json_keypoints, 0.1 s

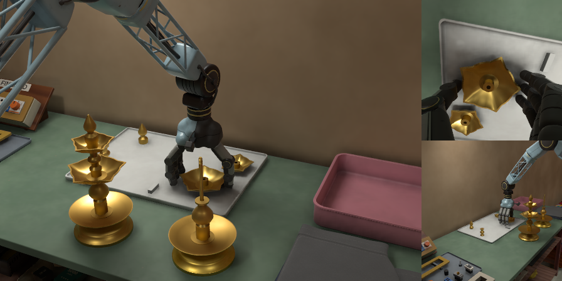R 788 225 34, 0 0 -100, -55 84 0, 125, tips 0 -75 176, 30 67 178, 0 73 178, -30 67 178. Base. Camera 47 -746 780, 55 69 -46, 78 -63 -2
{"arm": {"points": [787.5, 224.6, 154.2, 827.2, 164.3, 34.2, 748.1, 285.2, 34.2], "thumb": [0.0, -75.1, 176.1], "index": [30.3, 67.0, 177.8], "middle": [0.0, 72.7, 178.1], "ring": [-30.3, 67.0, 177.8]}, "base": [0.0, 0.0, 0.000]}

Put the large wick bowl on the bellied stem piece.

{"arm": {"points": [787.5, 224.5, 154.4, 826.7, 165.0, 34.4, 748.6, 284.3, 34.4], "thumb": [0.0, -72.0, 176.1], "index": [30.3, 61.0, 177.8], "middle": [0.0, 74.5, 178.2], "ring": [-30.3, 61.0, 177.8]}}
